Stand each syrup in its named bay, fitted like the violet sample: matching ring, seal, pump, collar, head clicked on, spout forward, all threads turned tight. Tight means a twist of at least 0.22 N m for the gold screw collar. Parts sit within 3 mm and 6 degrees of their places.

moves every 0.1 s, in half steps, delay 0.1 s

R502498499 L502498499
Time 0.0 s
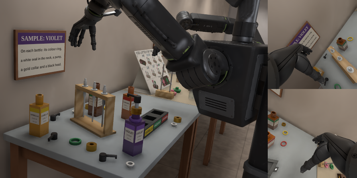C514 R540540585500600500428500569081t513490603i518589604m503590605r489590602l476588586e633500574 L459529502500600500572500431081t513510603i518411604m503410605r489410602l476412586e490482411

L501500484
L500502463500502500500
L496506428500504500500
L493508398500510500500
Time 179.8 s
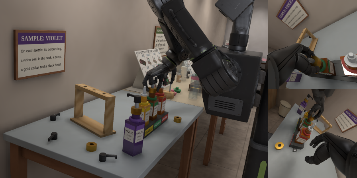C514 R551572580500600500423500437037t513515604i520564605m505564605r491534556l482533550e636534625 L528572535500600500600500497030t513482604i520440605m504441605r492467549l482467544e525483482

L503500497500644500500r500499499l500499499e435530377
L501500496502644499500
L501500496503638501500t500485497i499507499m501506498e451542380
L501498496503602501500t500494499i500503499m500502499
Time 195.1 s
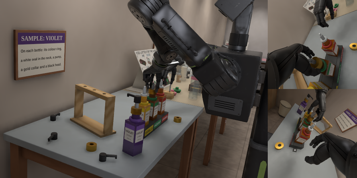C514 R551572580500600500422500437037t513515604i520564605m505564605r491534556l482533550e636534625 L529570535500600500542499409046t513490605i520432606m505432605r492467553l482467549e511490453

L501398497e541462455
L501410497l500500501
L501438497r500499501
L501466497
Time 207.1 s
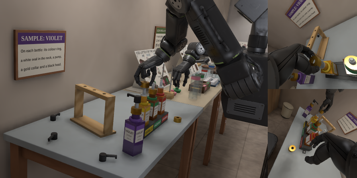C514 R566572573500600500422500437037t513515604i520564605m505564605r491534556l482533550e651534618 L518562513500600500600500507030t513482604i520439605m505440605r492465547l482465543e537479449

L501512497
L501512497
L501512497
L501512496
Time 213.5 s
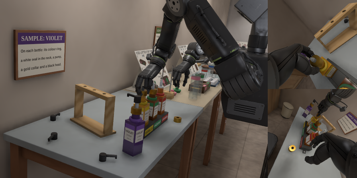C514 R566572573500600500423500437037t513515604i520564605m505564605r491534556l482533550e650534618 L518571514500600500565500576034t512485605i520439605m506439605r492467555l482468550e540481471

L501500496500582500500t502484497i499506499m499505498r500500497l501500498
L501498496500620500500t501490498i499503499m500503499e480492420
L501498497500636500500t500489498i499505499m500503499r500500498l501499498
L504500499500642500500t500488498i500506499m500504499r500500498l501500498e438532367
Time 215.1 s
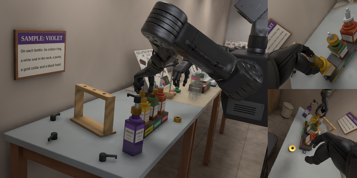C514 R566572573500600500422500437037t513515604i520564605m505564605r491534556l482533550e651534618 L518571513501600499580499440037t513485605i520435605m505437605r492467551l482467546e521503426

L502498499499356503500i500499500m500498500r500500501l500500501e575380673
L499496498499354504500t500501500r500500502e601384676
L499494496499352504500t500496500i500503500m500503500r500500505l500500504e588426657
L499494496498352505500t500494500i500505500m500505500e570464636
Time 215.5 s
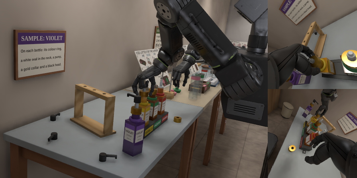C514 R566572573500600500423500437037t513515604i520564605m505564605r491534556l482533550e651534618 L518571514502600500599498517040t513487605i520434605m505434605r492467552l482467547e530486452

L501496497499362503500i500505500e559486617
L502498499499402503500t500501500i500505500m500505500
L502498499500446500500t501496499i500501500m500501500
L502498499500478500500t502489498i499504499m500503499r500500498l500500498
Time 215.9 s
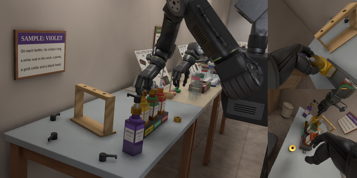C514 R566572573500600500423500437037t513515604i520564605m505564605r491534556l482533550e650534618 L518571513500600500565500576033t512485605i520439606m505441605r492467556l482467550e540481471

Lt503481496i499507498m500505498
Lt502485497r500500497l501500498
Lt503488498i499508499l501499498
L501500497500506500500r500500498
L501500497500542500500r500500498l500500498e507488485
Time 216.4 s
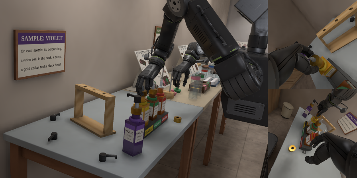C514 R566572573500600500423500437037t513515604i520564605m505564605r491534556l482533550e651534618 L518571514500600500560500580029t511481604i520438605m506442604r492467553l483467547e541481473

L501500496500582500500r500500498l500500498
L501500496500614500500e482490426
L501500497500626500500t501486497i499509498r500500498l500500498
L502500499502632499500t500484496i499510498m499504499r500500498e442524380
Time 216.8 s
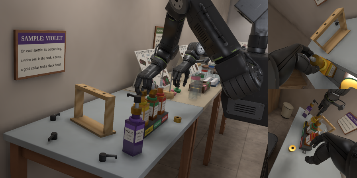C514 R566572573500600500423500437037t513515604i520564605m505564605r491534556l482533550e651534618 L518571513500600500585500553029t513481604i520438606m506442604r492467551l482466545e541479467

L502500499502632499500t501483495i499511497m499505498l500499499e424552359
L504500499502632499500r499499499l500499499e411590341
L501500497503632501500m500505499e421612337
L501500496503632501500t501483496r500499499l500499499e438624346
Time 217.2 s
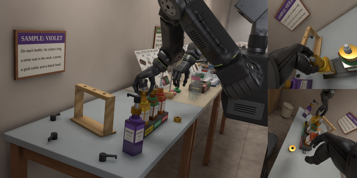C514 R566572573499600500422500437037t513515604i520564605m505564605r491534556l482533550e651534618 L518571514501600499598499479028t513481604i519438605m505443604r492467549l482466544e530486446

L499498496503624503500t501487497i500508498m500503499
L499498496503588503500t500496499i500503499m500501499
L499498498503540501500t500501500i499500500m500500499r500501501l500501501
L501498497502476499500t500502500i500499500m500499500
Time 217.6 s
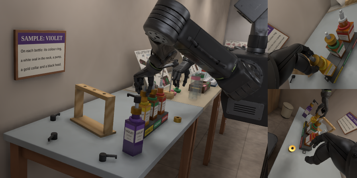C514 R565572573500600500422500437037t513515604i520564605m505564605r491534556l482533550e651534618 L518571513500600499562500422028t513481604i520437605m505442604r492466548l482465543e522502424

L502498499501422497500t500502500i500498500m500498500
L502498499500386500500t500502500i500498500m500498500e497456599
L503498501500372500500t500505500i500496500m500495500r500500501l500500501e520426633
L503500501499366503500i500498500m500494500r500500503l501501503e554396657
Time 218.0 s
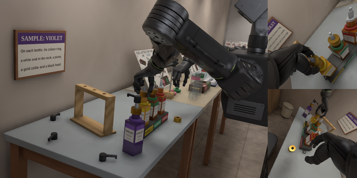C514 R566572573500600500423500437037t513515604i520564605m505564605r491534556l482533550e651534618 L518571513501600500582499442034t512484604i519435605m505440604r492467549l482466544e522500430

L502498499499364503500m500495501l500501503e583392666
L499496498499362504500m501497501r500499504e581420656
L499496496499362504500t500496500i500502500m501502501r500499504l500500504e568454637
L499496496499362503500t500494500i500505500m500505500e563474624
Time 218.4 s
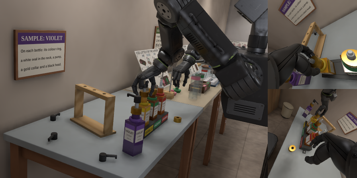C514 R566572573500600500423500437037t513515604i520564605m505564605r491534556l482533550e651534618 L518572514502600500599498514042t512488604i519433605m505434605r492467552l482467547e531485454

L501498497499370503500m500505500e556488608
L502496499499408503500t501501500i500504500m500505500
L502498499499456503500i500504500m500504500e522498539
L501498497498522501500t501499500i501500500m500501500
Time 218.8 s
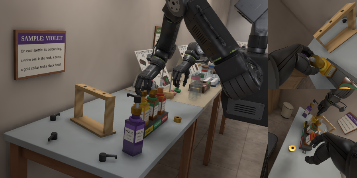C514 R566572573500600500423500437037t513515604i520564605m505564605r491534556l482533550e650534618 L518571513500600500566499575033t511484604i519438605m505439605r492466555l482467550e540481472

L501498496500576500500t501490499i500501500m500502499r500500499l500500499
L503500497500612500500t501487498i500502499m500503498r500500497l500500498e481490428
L503500497500628500500t500487498i499504499m500505498l501500498
L503500497500632500500t499488497i499504499m500508497l501500498e450518384
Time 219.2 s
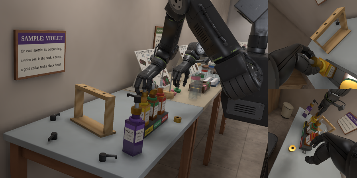C514 R566572573500600500423500437037t513515604i520564605m505564605r491534556l482533550e651534618 L518571513500600500584500554031t514484604i520440605m505439605r492466554l482467549e540480468

L503500497500634500500t499487497i499505499r499500498l501500498e423554357
L503500497502634499500t499485497i500506499m500509497r499500498l500500498e409590339
L501498497503634501500t498484497i500507499m500510497r500500498l500500498e412620332
L499498496503634501500r500500498l500500498e437622342
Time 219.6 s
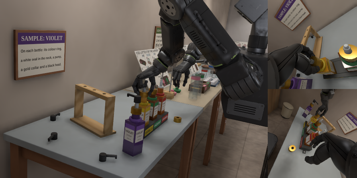C514 R566572573499600500422500437037t513515604i520564605m505564605r491534556l482533550e651534618 L518571514501600499598499481030t514482604i520440605m505440605r491466551l482467547e530486446

L498498494503626501500t498488497i499505499m500507498e462614365
L498498494503590503500t500496499i500501499m500503499r499500500l500500501
L499498496504542501500t500501500i500499500m500499500r500500501
L499498498502476499500t500501500i500498500
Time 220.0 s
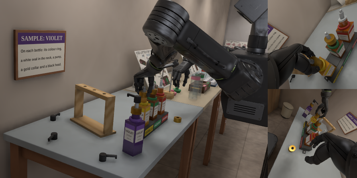C514 R566572573500600500422500437037t513515604i520564605m505564605r491534556l482533550e651535618 L518571513500600499562499422031t514483604i520440605m505439605r492466549l482467545e522503424

L500500500502422499500t499501500i500498500m500498500
L502500499500388500500t499502500i500497500m500498500e496454597
L503498501501374502500t500503500i500497500m500497500e517424630
L502498499501368502500e553394653
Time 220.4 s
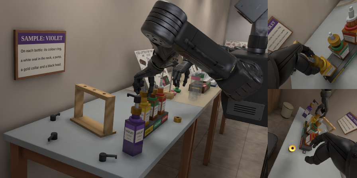C514 R566572573500600500422500437037t513515604i520564605m505564605r491534556l482533550e651534618 L518572513501600499582499443035t514485604i520437605m505437605r492466551l482467546e521502430

L501498497499366503500m500498500r500500501l500500501e588382668
L501496496499364504500t499501500m500498500r500500503e601400664
L499494496498362505500t499496500i500502501m500503500r500500505l500500504e580444641
L499496496499362503500t499494500i500504501m500505500e565474623
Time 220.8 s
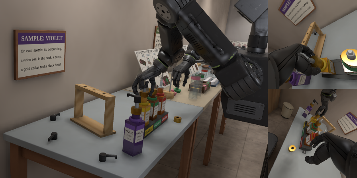C514 R566572573500600500423500437037t513515604i520564605m505564605r491534556l482533550e651534618 L518572513502600500599498514040t514487604i520435605m505434605r492466552l482467547e531485455

L499498498499370503500t499498500i500504500e550492605
L502498499500408500500t500501500i500505500m500505500
L502498499500458500500t501496500i500502500m500501500l501500500
L502498499500524500500t501488498i499504499m500503499r500500498l501500498e512490498
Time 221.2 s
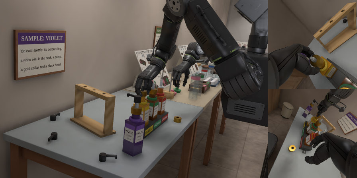C514 R566572573500600500423500437037t513515604i520564605m505564605r491534556l482533550e650534618 L518571513500600500565500576033t512485605i520439605m505440605r492466556l482467550e540481472

L501500496500578500500t502482496i499506498m500504498
L501500496500612500500t501485496i499507498r500500497l500500498e483490430
L501498497500626500500t501484496i499510498m500506498l500500498
L501498497500632500500t501483496i499512498m500507498r500500498e448518385
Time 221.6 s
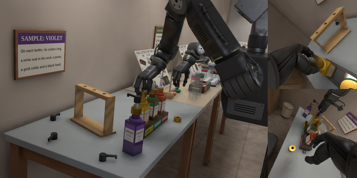C514 R566572573500600500423500437037t513515604i520564605m505564605r491534556l482533550e651534618 L518572513500600500584500554029t513482604i520439605m505441604r492466554l482467548e541479468

L504498499500636500500r500500498l501500498e422554358
L504498499503636501500r500500498e405594336
L504498499503634501500r500500498l500500498e412620330
L501498496503634501500e436628340
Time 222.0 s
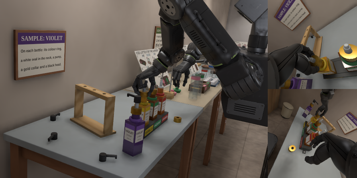C514 R566572573499600500422500437037t513515604i520564605m505564605r491534556l482533550e651534618 L518572514501600499598499480029t513482604i520440605m505442604r492466551l483467546e530486447

L499498496503626501500t500486497i499508498m500504499r500500499
L499498496504590501500t500496499i500503499m500502499
L499498496504542501500t500501500i500499500m500499500r500500501l501500501
L501498497503476501500t500502500i500499500m500499500
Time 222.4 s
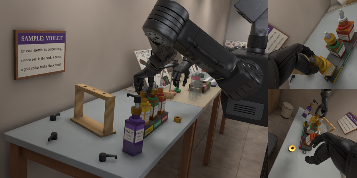C514 R565572573500600500422500437037t513515604i520564605m505564605r491534556l482533550e651534618 L518572513500600499562499422030t513482604i520439605m505441604r492467550l482467545e522503424

L502498499500422500500t500502500i500498500m500498500
L502498499500388500500t500502500i500498500m500498500
L503498501500372500500t500504500i500496500m500495500r500500501l500500501e514430629
L503498501501368502500m500495500r500500502e551398654
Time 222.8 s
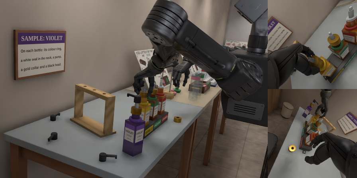C514 R566572573500600500422500437037t513515604i520564605m505564605r491534556l482533550e651534618 L518572513501600499582499443035t513485604i520436605m505439605r492467551l483467546e521501430

L502498499499366503500t500502500r500499503l500500501e583386668
L499496498498364505500l500500501e596406661
L499496496498362505500t500496500i500503500m500502500r499500503l500501503e580444641
L499496496499362503500t500494500i500505500m500504500e563474622
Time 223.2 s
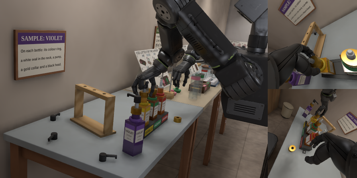C514 R566572573500600500423500437037t513515604i520564605m505564605r491534556l482533550e651534618 L518572514502600500599498514042t513488604i520433605m505434605r492466554l482467547e531485455

L501498497499370503500i500505500l500500502e545494601
L501498497499408503500t500501500i500505500m500504501
L502498499499450503500i500504500m500504501
L502498499500480500500t501499500i500501500m500499500
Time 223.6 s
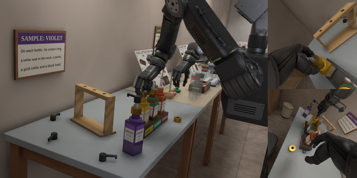C514 R566572573500600500423500437037t513515604i520564605m505564605r491534556l482533550e650534618 L518572513500600500565500576034t512485604i520439605m505438605r491466556l482467550e539482472

L501498497t502489499i499502500m500501499r500500499l500500499
Lt502483497i499506498m500505498r500500497l500500498
Lt502483497i499507498l501500498
Lt501486497i499508498m500506498l501499498
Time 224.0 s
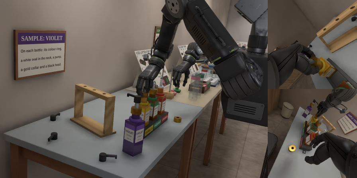C514 R566572573500600500423500437037t513515604i520564605m505564605r491534556l482533550e651534618 L518572514500600500558500581031t512483604i520440606m506439605r491466555l482467549e540482473

L501498496500510500500t501484497i499509498m499508498r500500498l501499498
L501498496500546500500t502484496r500500498
L501500496500586500500t502483496r500500498l500500498e504480458
L501500496500616500500t501482496m500507498r500500498l500500498e484488427
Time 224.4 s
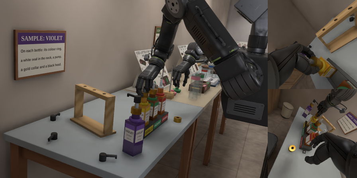C514 R566572573500600500422500437037t513515604i520564605m505564605r491534556l482533550e651534618 L518572514500600500564500576030t513483604i520441605m505440605r491466552l482466546e540482472

L501500497500628500500t500481495i499509498r500500498
L501500497500634500500r500499498l500500498e447522381
L504500499502634499500r500499498l500499498e426552359
L504500499502634499500e413590340
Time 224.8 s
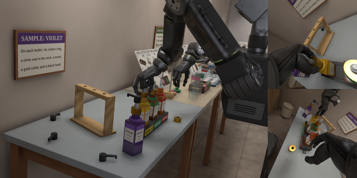C514 R566572573499600500423500437037t513515604i520564605m505564605r491534556l482533550e651534618 L518572513501600499598500518030t513483604i520441605m505440605r492466549l482466544e536481459

L501500497503634501500e420614335
L501500496503634501500i499510498m500508498r500499499e440624343
L498500494503624503500t499487497i499507498m500506498
L498498494503586503500t500496500i500502500m500502500r499500500
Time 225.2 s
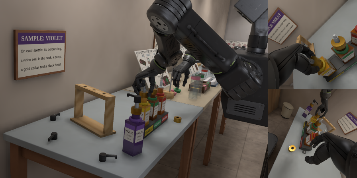C514 R566572573500600500422500437037t513515604i520564605m505564605r491534556l482533550e651534618 L518572514501600499583498444030t513482604i520441605m505440605r492465548l482465543e523496433

L498498494503534501500t500501500i500499500m500499500r500501501
L499500498502470499500t500501500i500499500m500498500
L501500497501418497500t499501500i500498500m500498500
L502500499502386499500t499502500i500498500m500498500e495460599
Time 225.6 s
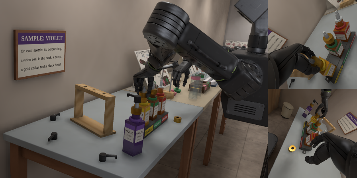C514 R566572573500600500422500437037t513515604i520564605m505564605r491534556l482533550e651534618 L518572513500600500563500423033t514485605i520439605m505438605r492466548l482465543e522504424

L502498499501374502500t500504500i500495500m500496500r500500501l500500501e519426631
L503498501499370503500t500503500i499495500r500501502l500501503e556396656
L502498499499366503500i500497500r500500505e587388666
L501496497499364503500r500500504l501501504e595410659
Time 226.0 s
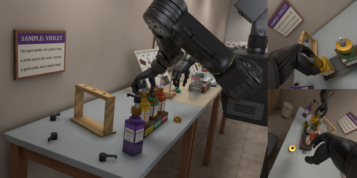C514 R565572573500600500423500437037t513515604i520564605m505564605r491534556l482533550e651534618 L518572513502600500598498479041t513488605i520434605m505435605r492466549l482466544e524493442

L499494496499364504500t500495500i500504500m500503500r500500505l501501505e576450636
L499496496499364503500t500494500i500505500m500505500e560478621
L499498498499376503500i500505500m500505500e541496598
L502498499498414501500t500501500i500506500m500505500
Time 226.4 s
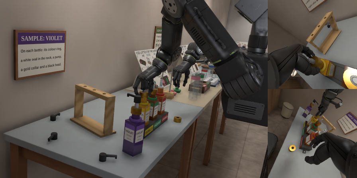C514 R566572573500600500422500437037t513515604i520564605m505564605r491534556l482533550e651534618 L518572513500600501585499553036t513485605i520436605m505436605r492466555l482467550e537482466

L502498499500464500500t500497500i500501500m500501500
L502498499500528500500t501490498i499503499m500502499r500500498l500500499
L501500497500580500500t502482496i499506498m500505498l500500498
L501500497500614500500t502484496r500500497
